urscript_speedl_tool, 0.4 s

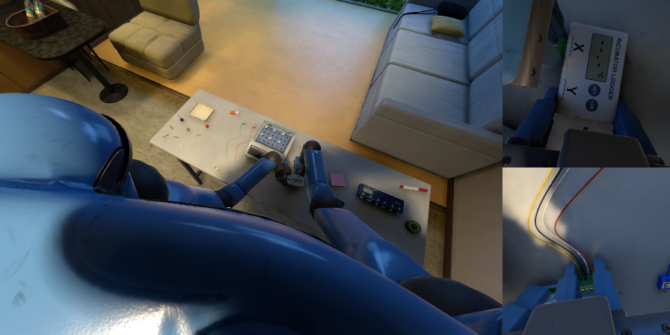R 271 878 374, -2 99 -12, 98 0 -18, 19. L 200 871 336, 46 88 -8, -18 0 -98, 65. Base. Camera 894, 0 91 42, 100 0 0

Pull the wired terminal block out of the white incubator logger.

speedl(in_tool([0.011, -0.013, -0.004, -0.02, 0.00, -0.11]), a=5) # right
rq_move(255) # right
speedl(in_tool([-0.002, 0.007, -0.001, -0.03, 0.00, 0.06]), a=5) # left
rq_move(105) # left
set_base([0.000, 0.000, 0.000])
